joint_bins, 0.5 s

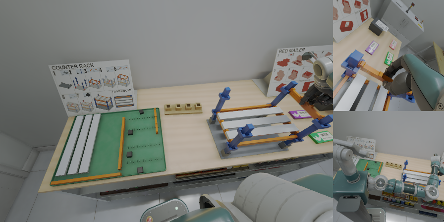R joints 123 106 -115 83 46 -91 81, 287 -734 1102, 2 4 -100, -24 -97 -5, 7, tips 14 35 124, 23 56 125, 7 57 125, -10 43 56, -22 41 51. Torso joints 818. Base. Head -19 52. Camera 122 -32 1533, 58 -20 -79, -32 -95 0

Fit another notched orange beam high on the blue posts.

128 128 128 128 128 128 128 34 126 110 134 129 140 132 128 137 132 128 128 128 128 128 128 128 128 128 128 128 128
